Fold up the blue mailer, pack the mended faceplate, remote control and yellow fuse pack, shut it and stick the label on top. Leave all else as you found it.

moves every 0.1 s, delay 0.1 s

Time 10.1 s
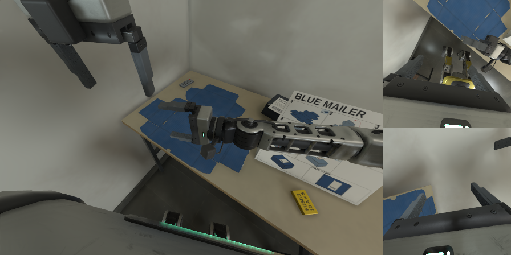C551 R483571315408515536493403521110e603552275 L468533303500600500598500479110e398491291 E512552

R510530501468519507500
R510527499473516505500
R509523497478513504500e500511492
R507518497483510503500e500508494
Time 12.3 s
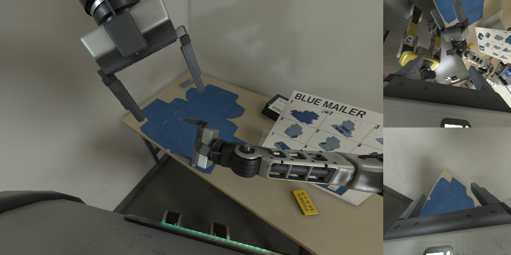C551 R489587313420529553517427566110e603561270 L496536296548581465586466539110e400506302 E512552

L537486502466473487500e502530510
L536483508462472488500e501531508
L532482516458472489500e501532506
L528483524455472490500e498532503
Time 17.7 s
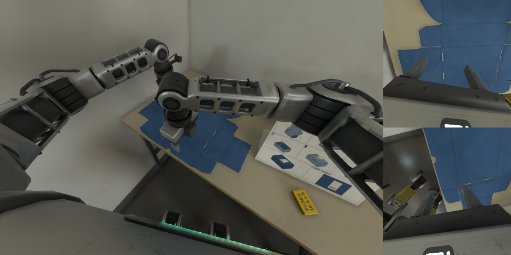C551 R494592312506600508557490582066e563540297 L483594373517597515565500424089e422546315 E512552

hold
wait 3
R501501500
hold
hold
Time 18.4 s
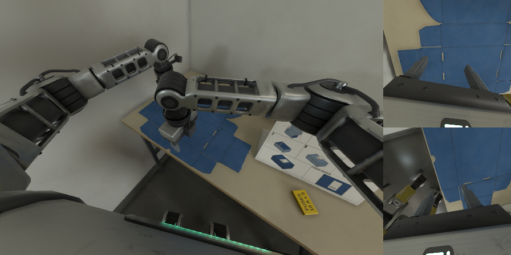C551 R495592312506600508557490582066e563540297 L483594373517597515565500424089e422547315 E512552

hold
R494508504 L508508496e503500501
R489518509 L516517490
R484526513 L523525485
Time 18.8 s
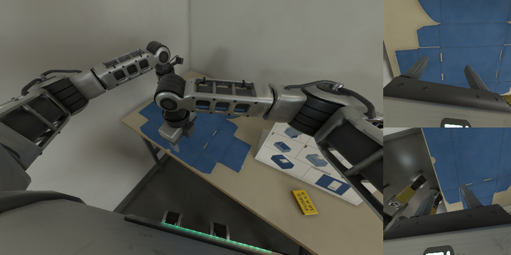C551 R493595313506600508557490582066e562541297 L485597372517597515565500424089e422547315 E512552

R481531515 L526530484
R483534513e479512497 L521533487
R488534510e483512496 L513534492
R494528507 L506528496
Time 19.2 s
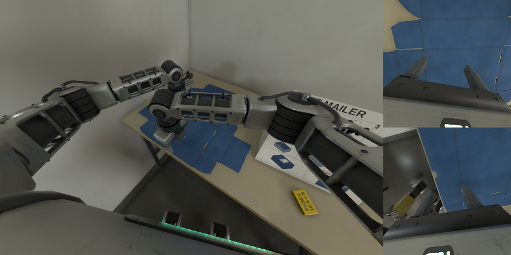C551 R486610319506600507557490582066e551547295 L495612366517597515565500424089e428554314 E512552

R498522504 L502520499
R500514502 L500513499
R500507501 L500509500
R500504500 L500508500
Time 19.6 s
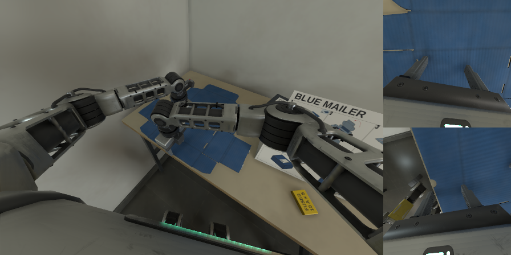C551 R485617320506600508557490582066e549551294 L495618365517597515565500424089e429557313 E512552

R501504500 L500507500
L498507500
L497509499
R500501501 L496511499
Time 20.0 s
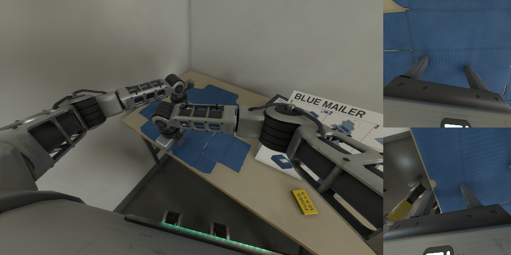C551 R485618321506599508557490582066e549551294 L495619366518597515565500424089e429558313 E512552

L495512498
L494512498
hold
hold
hold
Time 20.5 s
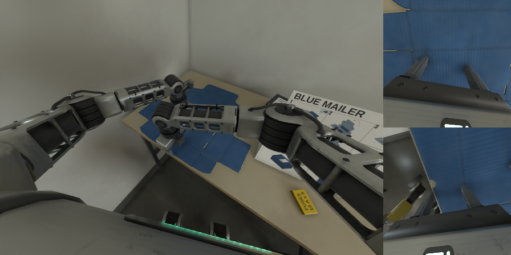C551 R485618321506600508557490582066e549551294 L495619366519597516565500424089e429558313 E512552

R499500501
hold
R499500501
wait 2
R500503502 L495513497
R501505502 L495514496
R501505501 L496515495
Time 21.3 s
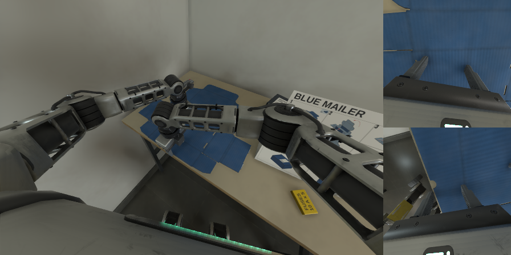C551 R485619321506599508557490582066e549552294 L495619366519597516565500424089e429558313 E512552

R501504502 L496516494
R501503503
R502502504
R503502506
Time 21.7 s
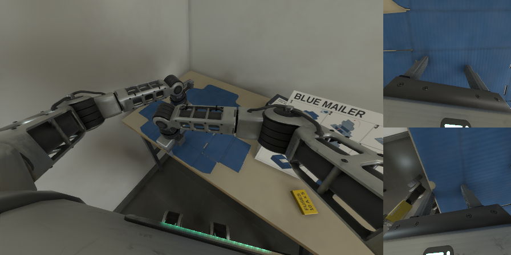C551 R485620321506600508557491582066e549552294 L495619366519597517565500424089e428558313 E512552

R504502507
R504501507
R504500507 L496517494
hold
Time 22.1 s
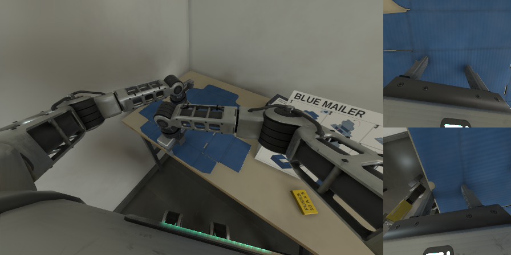C551 R486620322505600507556492582067e550552294 L495619366520597517565500424089e428558313 E512552

R504498507
R504496507
R504494507
R505491508
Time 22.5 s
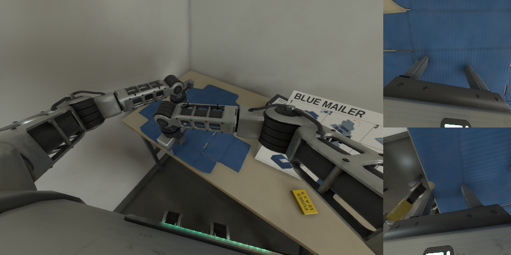C551 R486619322505600506556492582067e550551294 L495619366520597517565500424089e428558313 E512552

R505490507
R501495503
R498502498
R498508497
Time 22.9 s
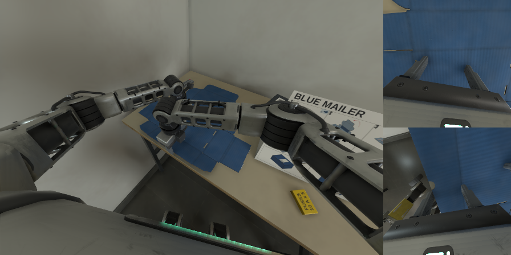C551 R486616322506600507557491582066e550550295 L495619366519597517565500424089e428558313 E512552

R499511499
R502508505
R505503508
R505499508
